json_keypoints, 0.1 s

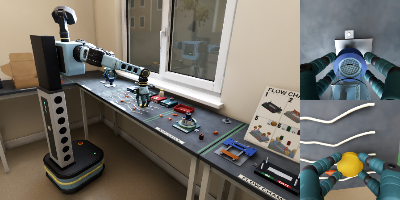R 222 -624 46, 0 -1 -100, -32 -95 1, 28, tips 19 -22 130, 19 22 130, -19 22 131, -19 -22 131. L 477 15 77, 0 0 -100, -97 23 0, 48, tips 20 32 130, 19 -32 131, -19 -32 131, -19 33 131. Base. Camera -650 -1373 505, 74 58 -35, 63 -78 3
{"right": {"points": [221.2, -623.2, 166.1, 229.1, -601.6, 46.0, 214.0, -646.7, 46.3], "thumb": [19.1, -21.8, 130.4], "index": [18.6, 22.0, 130.4], "middle": [-18.6, 22.4, 130.6], "ring": [-18.6, -22.2, 130.7]}, "left": {"points": [477.0, 15.6, 197.1, 444.0, 23.0, 76.9, 510.5, 7.1, 77.2], "thumb": [20.0, 32.5, 130.1], "index": [18.6, -32.1, 130.9], "middle": [-18.6, -32.5, 130.8], "ring": [-18.6, 33.3, 130.6]}, "base": [0.0, 0.0, 0.000]}

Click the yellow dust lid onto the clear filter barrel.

{"right": {"points": [246.4, -560.7, 187.2, 251.7, -545.6, 67.2, 241.5, -576.2, 67.2], "thumb": [18.4, -1.2, 122.7], "index": [21.6, -11.0, 114.4], "middle": [-15.6, -11.6, 113.6], "ring": [-15.6, 11.8, 113.7]}, "left": {"points": [477.5, 15.9, 204.9, 443.4, 23.4, 84.8, 512.3, 7.2, 85.0], "thumb": [20.0, 33.1, 130.1], "index": [18.6, -33.5, 130.9], "middle": [-18.6, -34.0, 130.8], "ring": [-18.6, 34.2, 130.6]}, "base": [0.0, -0.2, 0.000]}
